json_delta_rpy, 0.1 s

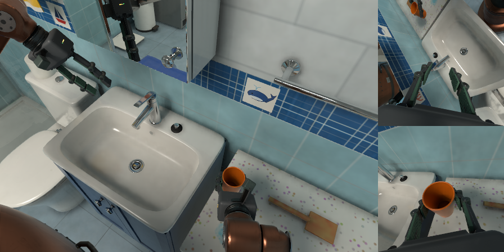R 604 -199 116, 74 35 -57, 43 -90 -1, 62. L 559 264 334, 32 -43 -85, -46 71 -53, 55. Camera 228 -275 857, 52 33 -79, 53 -85 -1

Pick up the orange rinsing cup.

{"right": {"grip": 0.39}}
